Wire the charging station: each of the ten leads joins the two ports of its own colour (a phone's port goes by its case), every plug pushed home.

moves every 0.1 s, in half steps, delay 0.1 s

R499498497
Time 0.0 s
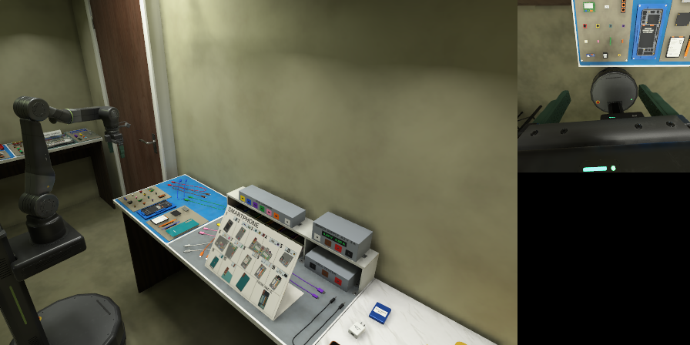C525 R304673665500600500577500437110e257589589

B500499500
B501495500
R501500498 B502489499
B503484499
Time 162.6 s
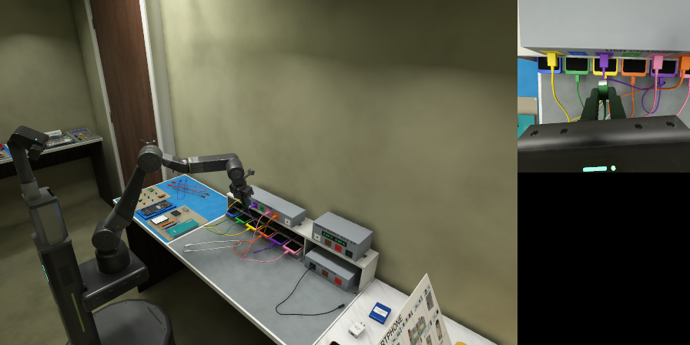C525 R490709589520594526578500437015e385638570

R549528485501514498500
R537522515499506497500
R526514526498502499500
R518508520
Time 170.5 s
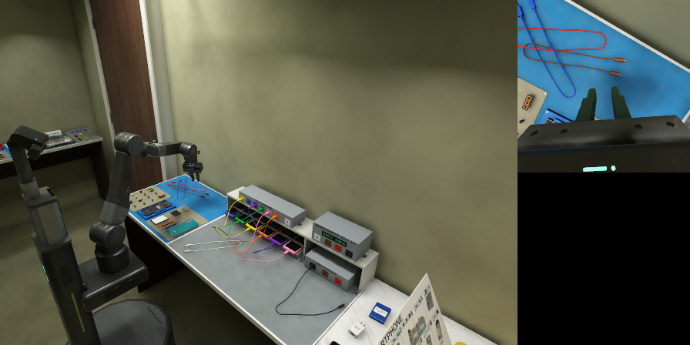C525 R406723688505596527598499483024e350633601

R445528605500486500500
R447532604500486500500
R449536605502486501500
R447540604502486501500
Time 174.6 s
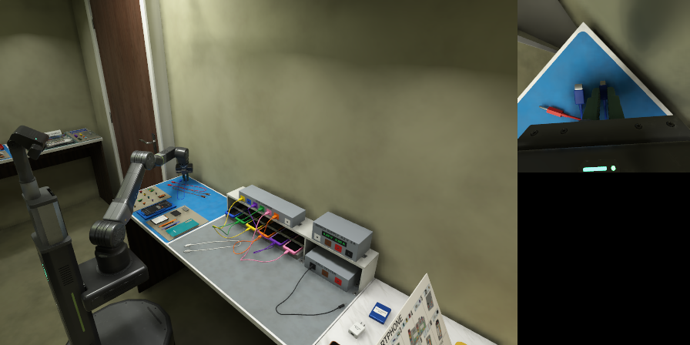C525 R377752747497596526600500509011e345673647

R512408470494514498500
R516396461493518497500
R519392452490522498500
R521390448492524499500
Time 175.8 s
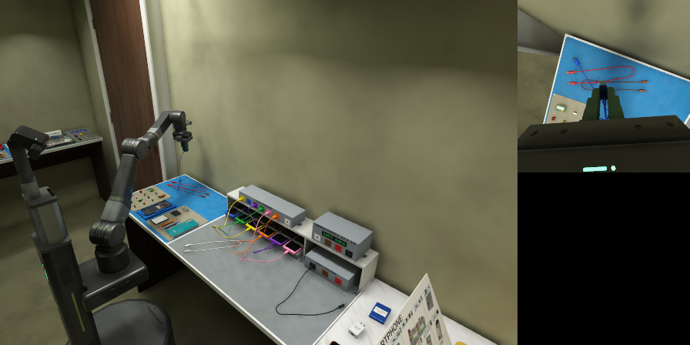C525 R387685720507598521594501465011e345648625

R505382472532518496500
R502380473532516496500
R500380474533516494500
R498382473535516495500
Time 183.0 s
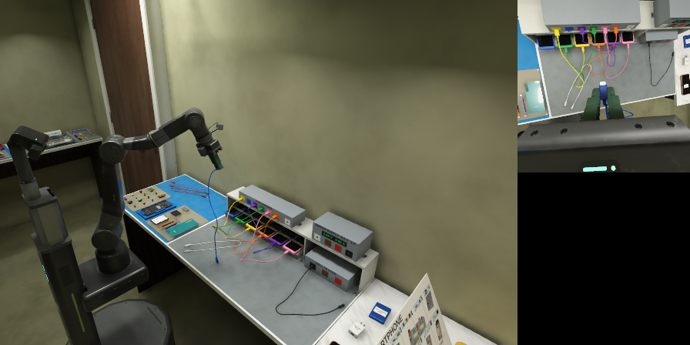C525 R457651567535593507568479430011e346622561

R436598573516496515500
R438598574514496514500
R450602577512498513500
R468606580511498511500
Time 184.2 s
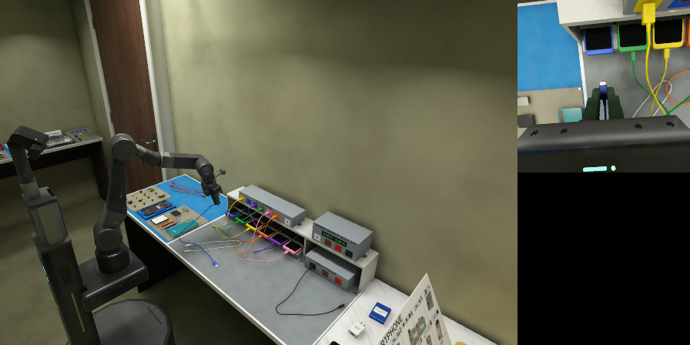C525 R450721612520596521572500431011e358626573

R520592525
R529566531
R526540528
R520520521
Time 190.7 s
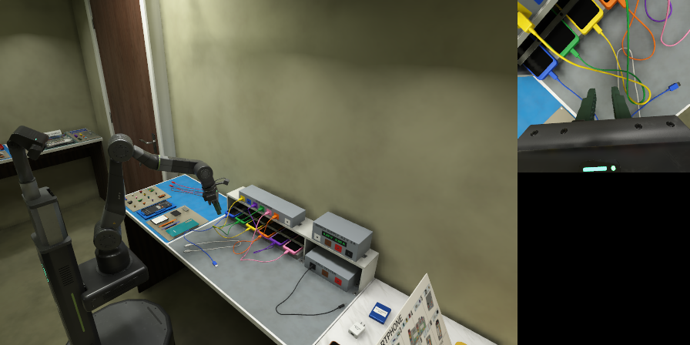C525 R455718585528596502506500400024e355625568

R496550402499560502500
R496550402499560502500
R496550403499560502500
R495550405500560500500
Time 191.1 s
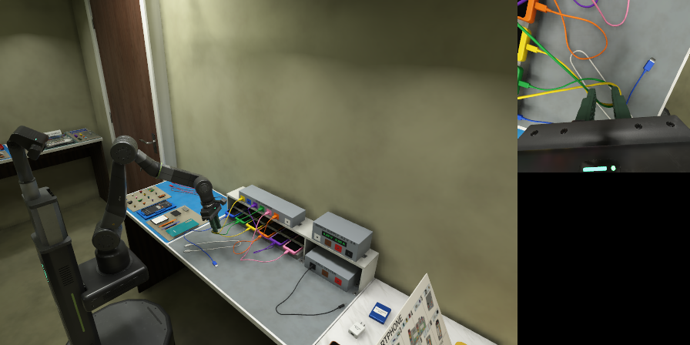C525 R455730564524596490461500408024e360626565

R494548409500558500500
R495542416499552502500
R497534432497542501500
R498526447498534499500
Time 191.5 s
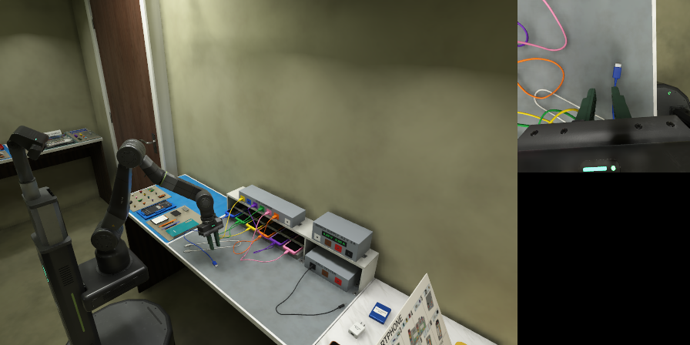C525 R454740545517597482427500432024e368629562

R497518464500524500500
R497512475500514500500
R498504488500508500500
R497500497
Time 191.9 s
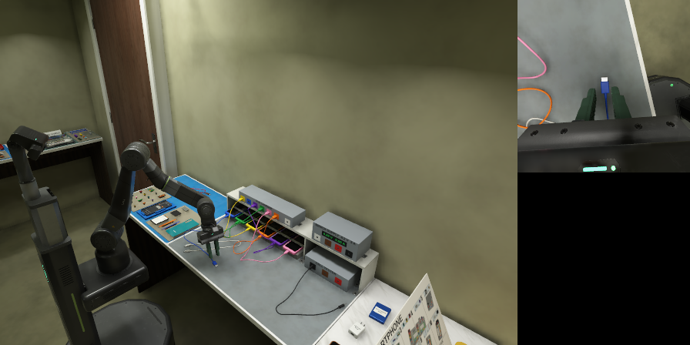C525 R454744537514597479417500445024e373631560

R497498501
hold
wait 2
R497512501498500499500
R497524501
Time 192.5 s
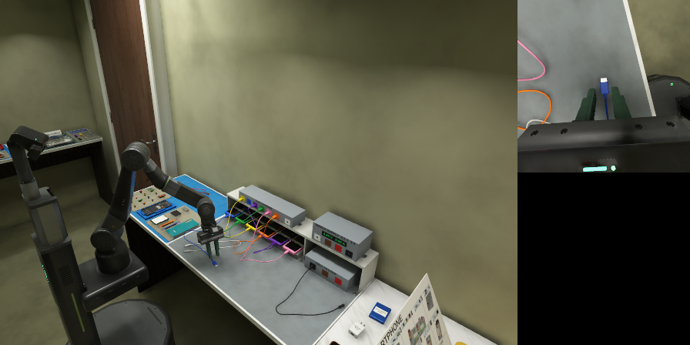C525 R454744537514597479416500445024e374631560

R497532501
R497534501
R498528499
R498518499
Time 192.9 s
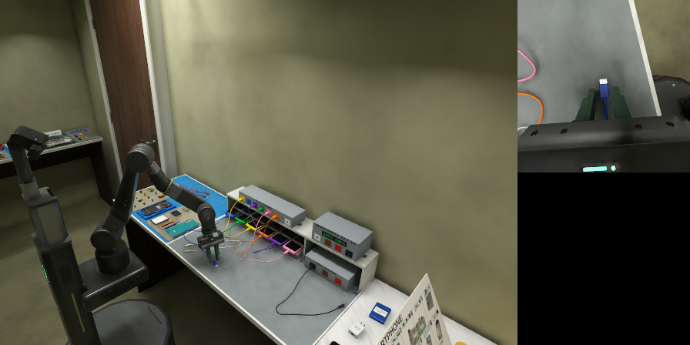C525 R454752537514597478416500445024e378633560

R497508501
hold
hold
R498498499500498500476
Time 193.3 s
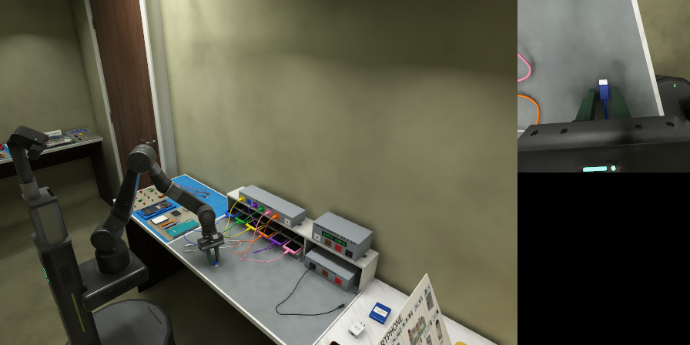C525 R454753537514597478416500445024e379634560

hold
hold
hold
hold
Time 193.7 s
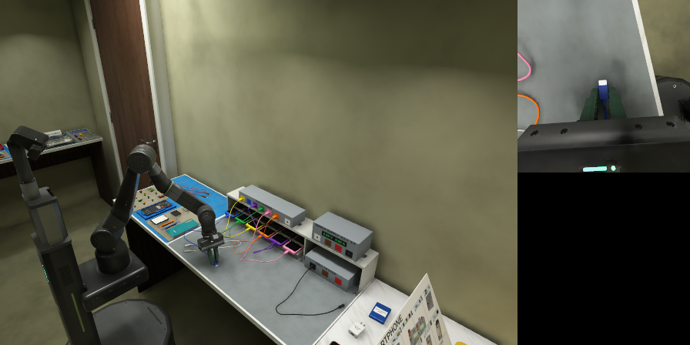C525 R454753537514597478417500445015e379634560

hold
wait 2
R497478501
R500456506498496499500
R508442527498480499500
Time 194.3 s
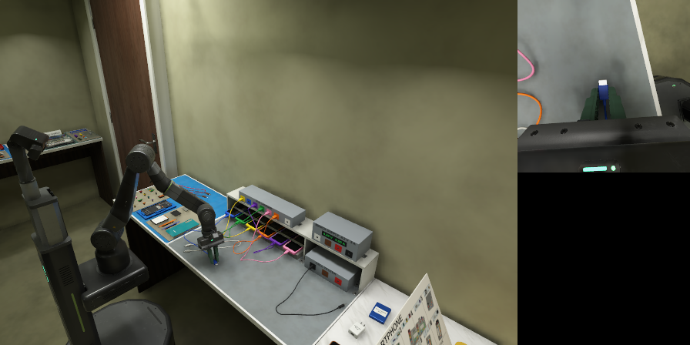C525 R454750537514597478417500444015e378633560

R517436548498462499500
R524436564499448497500
R527440571499442497500
R528442574499440497500
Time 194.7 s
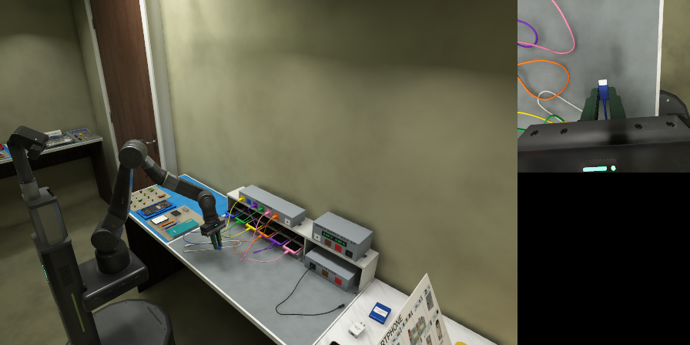C525 R458737548522596483439500421015e370630562

R528442574501440498500
R528442574501440498500
R528442574499440497500
R528444574499440497500
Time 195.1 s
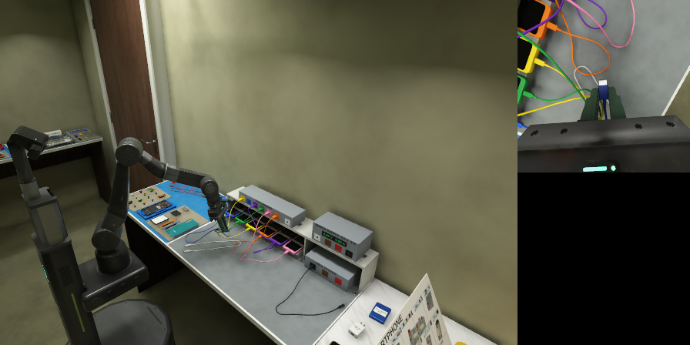C525 R465724565529596494480500402015e365628565

R527444571501440496500
R529446572501440496500
R529450572501440498500
R528466574501438498500
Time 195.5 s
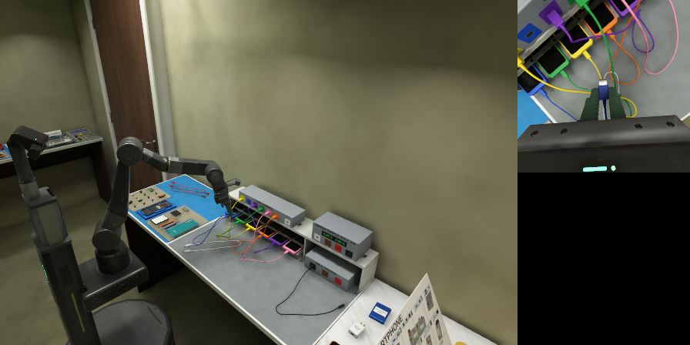C525 R472712581530595508526500403015e365628567

R527480573503440497500
R525502566503446497500
R525518560501454498500
R528524552501472498500
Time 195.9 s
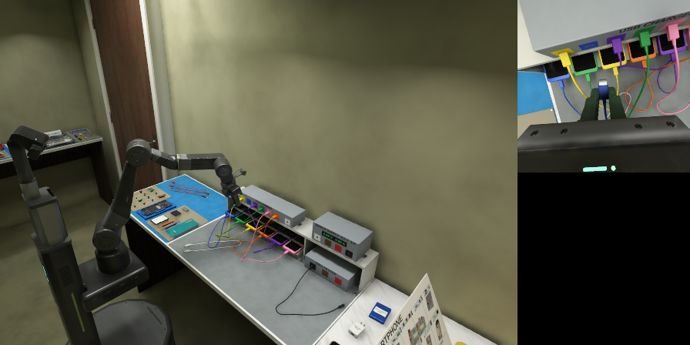C525 R478710596525594521564500423015e373632571

R530522542501486498500
R524516531
R517510522
R507502509
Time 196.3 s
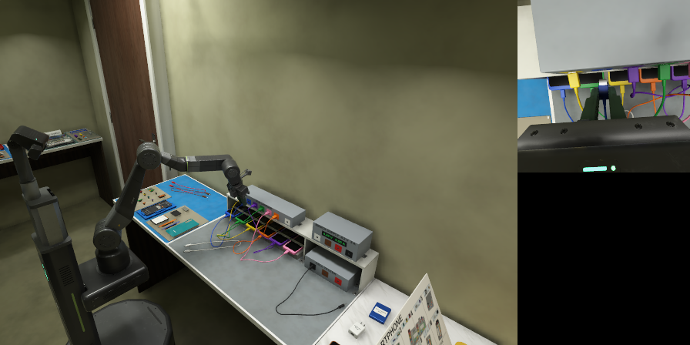C525 R484715605523594524572500430015e381637576

hold
hold
hold
R497498501
R501498503497500503500
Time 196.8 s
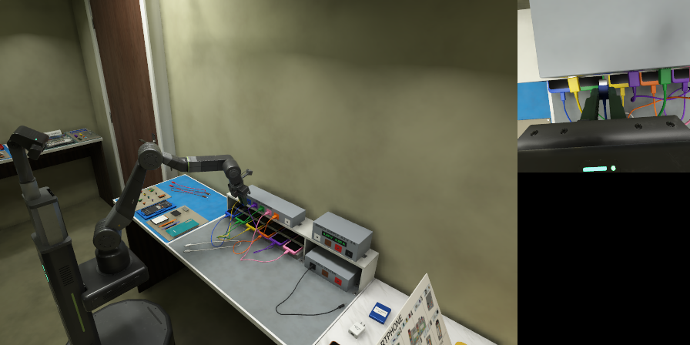C525 R485715606524594524572500430015e382638576

R503496503495500507500
R504498506496500505500
R506498507
R505498509
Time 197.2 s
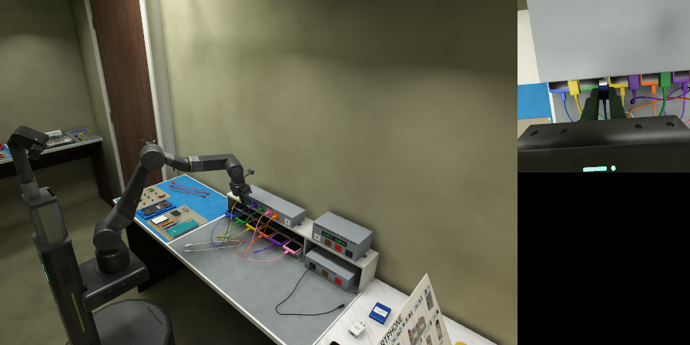C525 R486715607520596521572500430015e385640578

R505498509
R505498509500500500500
R508498512
R510500513
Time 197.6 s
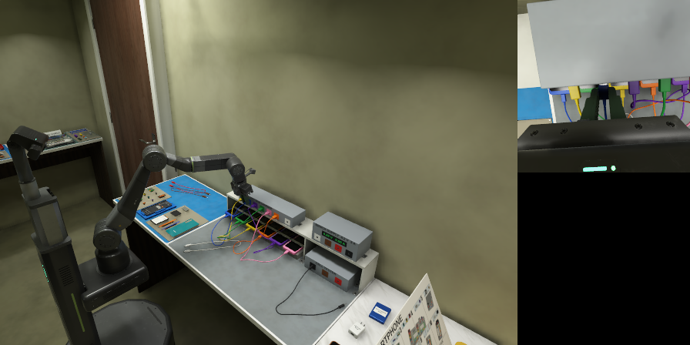C525 R487715608520596521572500430015e386641579

R510500513
R510500513
R513500516
R516500519
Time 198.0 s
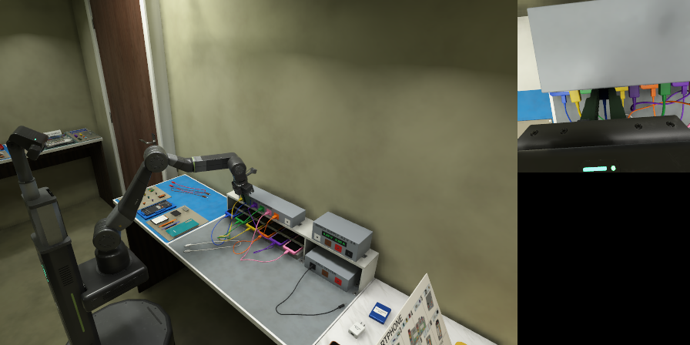C525 R488715609519596520572500430015e388642580

R499500502501500496500
hold
hold
R500500504
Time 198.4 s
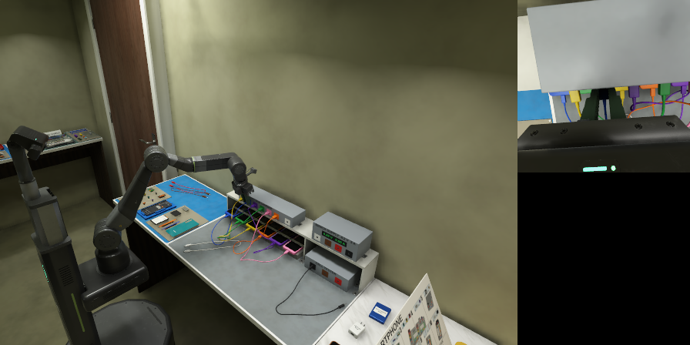C525 R488715609519596520572500430015e387642580

R500500504503500499500
hold
R500500504503500497500
R499500502
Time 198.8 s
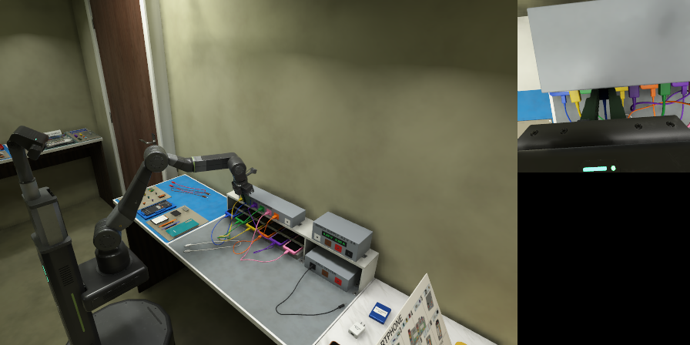C525 R488715609519596520572500430015e387642580

R497500501
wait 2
R497500501500500500510
R497500501500500500509
hold
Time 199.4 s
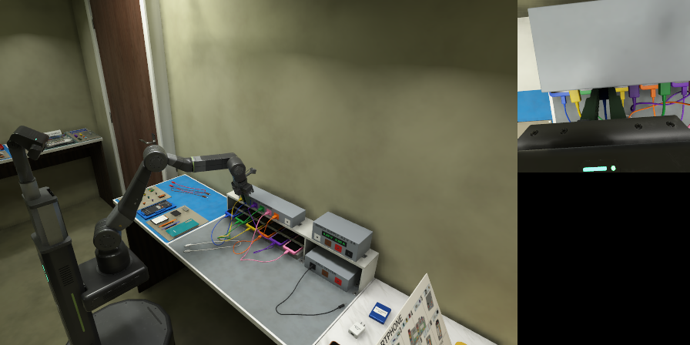C525 R488715609520596521572500430015e387641579

hold
hold
hold
R496496499
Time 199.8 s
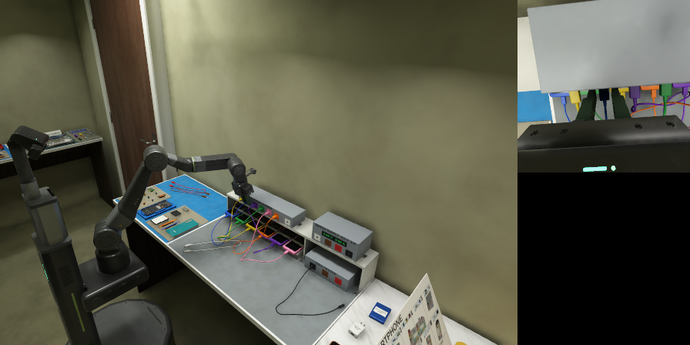C525 R488715609520596521572500430024e387641579

hold
hold
R489482491
R476468486500502500500
R451464498500510500500
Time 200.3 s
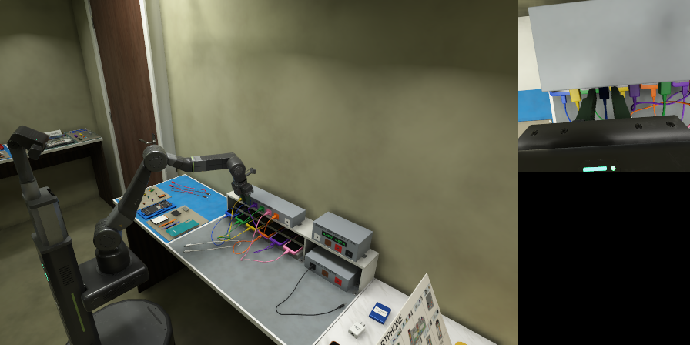C525 R487713608520596521572500430024e384639578

R428474518500520500500
R408488541500528500500
R398500554499534502500
R396512560497538501500
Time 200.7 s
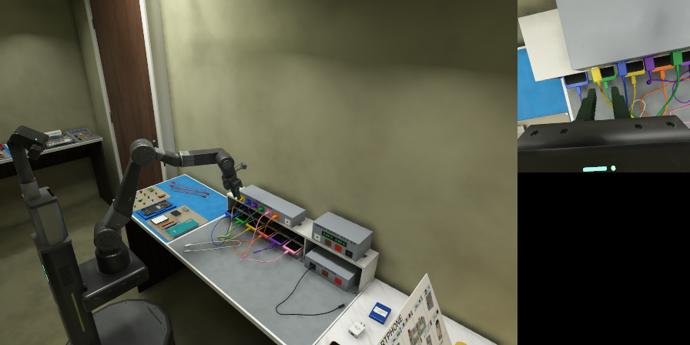C525 R473709612523596518561500421024e372633577

R398520560497538501500
R399528558500536500500
R401534559502536501500
R407540564501536503500
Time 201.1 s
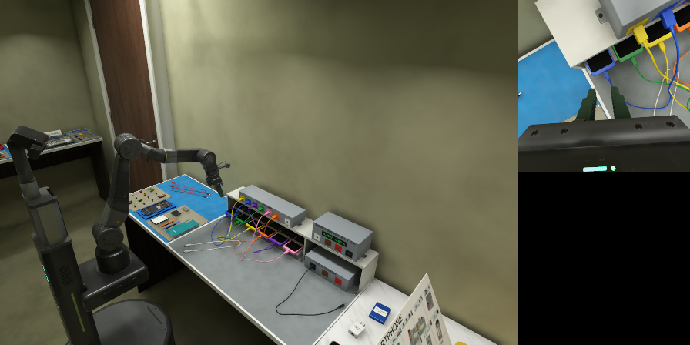C525 R451713625527596510537499407024e357627579

R415544572499536502500
R430546584499536502500
R441546593501538503500
R455544601502536501500
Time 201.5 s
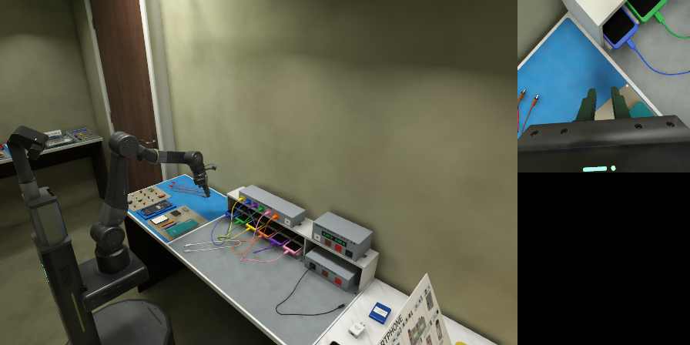C525 R432723641528596502510499400024e352628587

R465544604502536501500
R470544607502536501500
R471544605502534501500
R473538595502530501500
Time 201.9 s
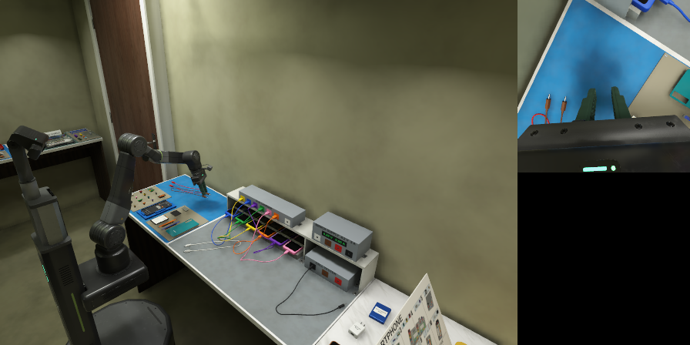C525 R424733665527596495482500402024e354636605

R477534584502528501500
R481528570502524501500
R484522556502518501500
R489514539502512501500
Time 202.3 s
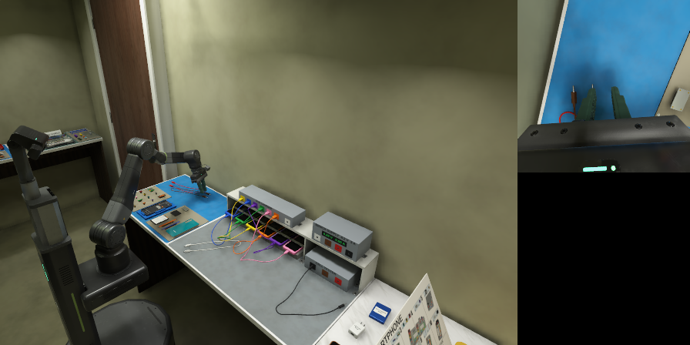C525 R418741684525596489461500408024e356647621

R493510523502508501500
R496504509
hold
R501498498500500500500
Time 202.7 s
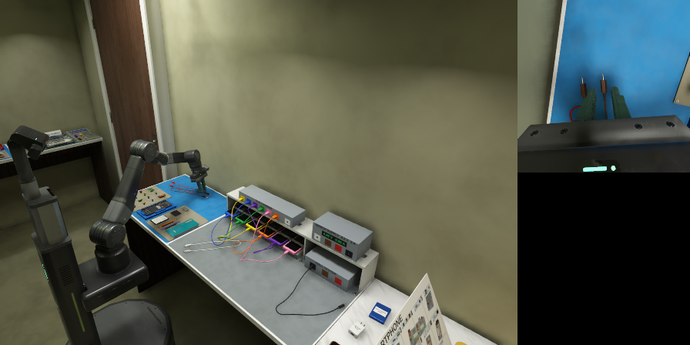C525 R416744690523596488455500411024e356651626

hold
R501500498
R501512496
R504524495500502500500
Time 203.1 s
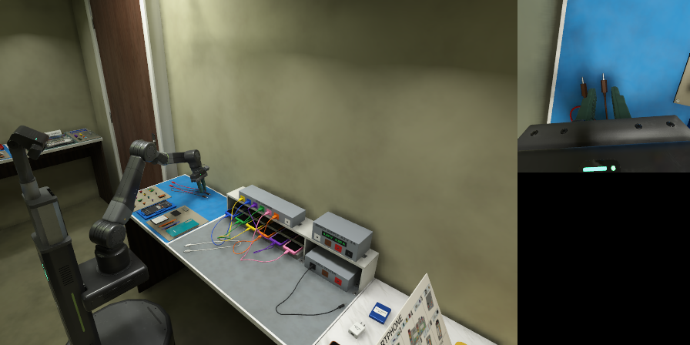C525 R417744690523596488454500411024e356652626

R504532495
R503534497
R501528498
R499520497
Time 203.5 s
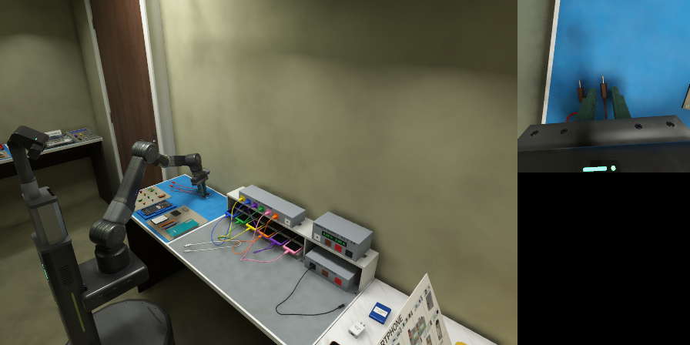C525 R417751690523596488454500411024e358654628

R499508497
hold
R501498498502500501476
hold
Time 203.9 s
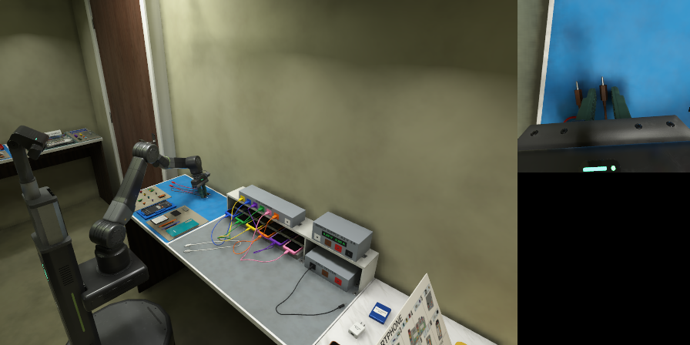C525 R417754690523596488454500411024e358655629

hold
hold
hold
hold
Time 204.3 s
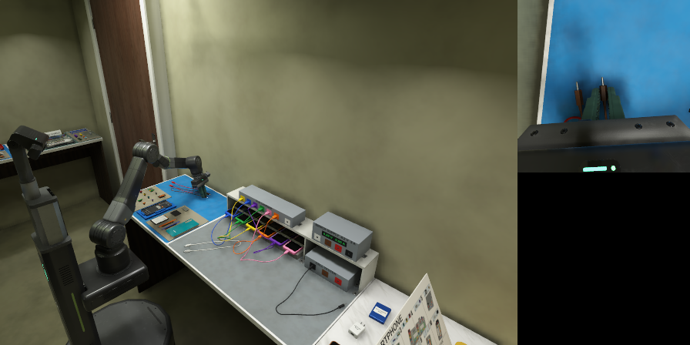C525 R417754690523597488454500411011e358655629

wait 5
R501498496
hold
hold
hold
R498478499
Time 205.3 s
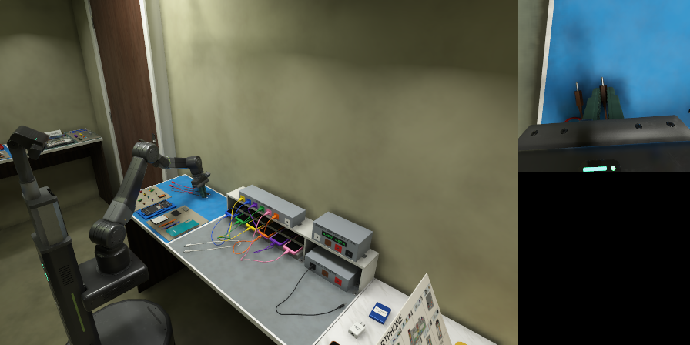C525 R418754690523597488454500411010e358655629

R495454502499500502500
R481430516501492507500
R464418531506484513500
R450410544507478516500
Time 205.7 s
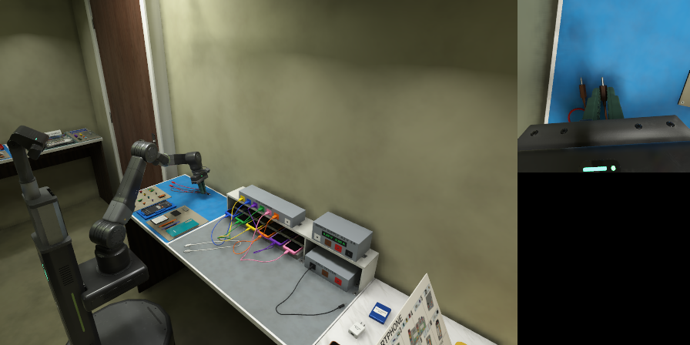C525 R415742693520598490458499409010e355651626

R442410552508472518500
R438408557508470518500
R439408555509472516500
R436410556509472510500
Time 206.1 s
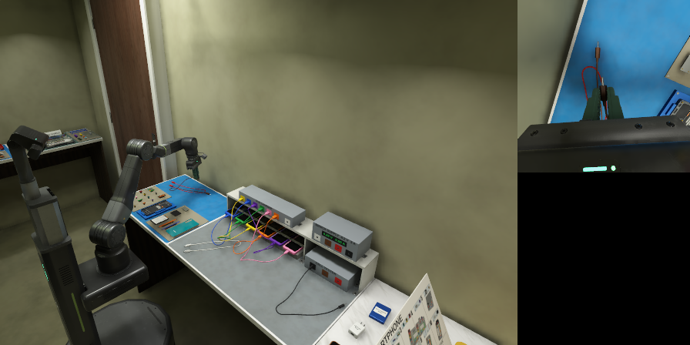C525 R404725703510599498475500403010e352650626

R436412556511470504500
R436412558515470500500
R436412556517472494500
R438408553522472489500
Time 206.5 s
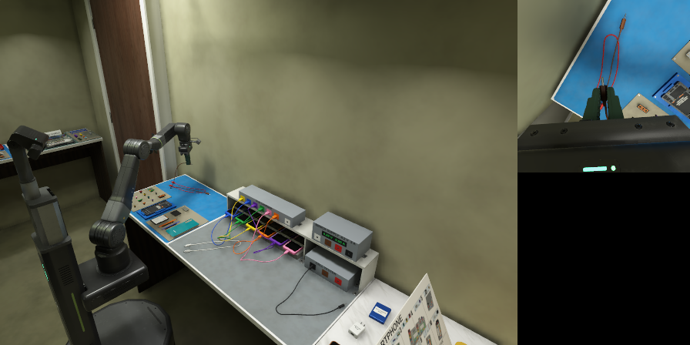C525 R389705716505600508497508400010e347650628

R444402549527472487500
R452394539529472486500
R460388529531474482500
R467382519534476479500
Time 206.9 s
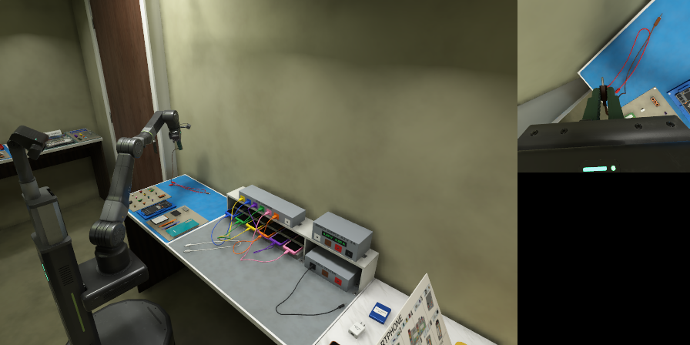C525 R377684727511596528520525405010e339647626

R471378512536476480500
R477376504536476480500
R478378500536478480500
R478378491534480479500
